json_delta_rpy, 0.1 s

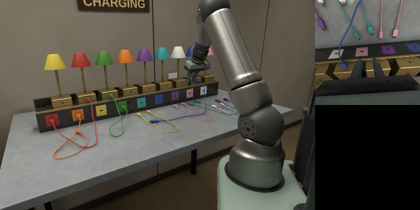R 291 -568 131, 29 -30 -91, 72 70 0, 29. Base. Camera 178 584 377, 24 -92 -32, -97 -25 -3

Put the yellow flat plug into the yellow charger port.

{"arm": {"position": {"x": 14.1, "y": 16.5, "z": -4.9}}}
